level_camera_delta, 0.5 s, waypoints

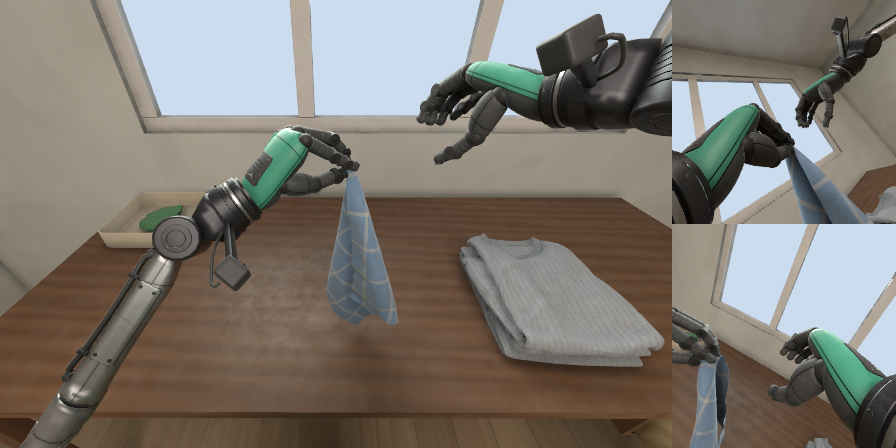R 137 125 379, -43 80 43, -17 -53 83, 52, tips 15 13 124, 21 81 125, 4 81 125, -12 81 121, -28 82 110. L 15 159 354, 82 28 50, -24 96 -15, 0, tips 15 -39 125, 22 -49 125, 5 -48 126, -13 -47 121, -28 -48 109. Base. Head 0 32. Camera 1368, 0 59 81, 100 0 0

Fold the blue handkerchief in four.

R527488500496503500499t500500500i500499500m500500500r500500500l500500500 L475485507489477516500t502484494i498510496m500505497r500500500l500500500 B500500500
